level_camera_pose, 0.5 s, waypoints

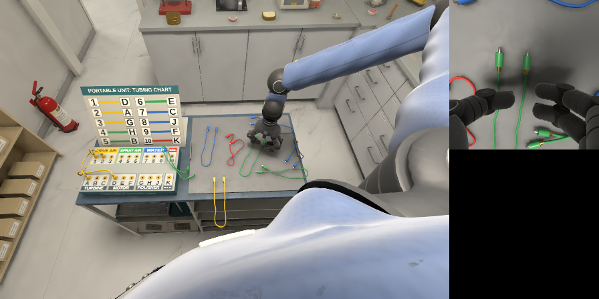R 178 851 545, -1 100 0, 92 0 -38, 24, tips 0 -24 159, 15 23 160, -15 23 160. Base. Head -25 58. Camera 899, 0 85 52, 100 0 0
R544713386499600500592500462024t500500500i500500500m500500500 B500500500 E500500

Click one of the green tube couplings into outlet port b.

R547721391499600500592500462025t500499499 E501500
